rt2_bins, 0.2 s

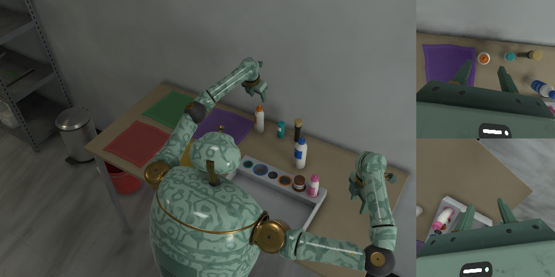R 420 -421 201, 0 0 -100, -67 -74 0, 52. L 743 166 229, 34 -3 -94, -13 -99 -2, 58. Base. Camera -519 -545 1379, 56 45 -70, 57 -82 -8

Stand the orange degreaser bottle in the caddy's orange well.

0 128 128 127 128 128 128 134 128 128 127 128 128 128 120 128 128 128
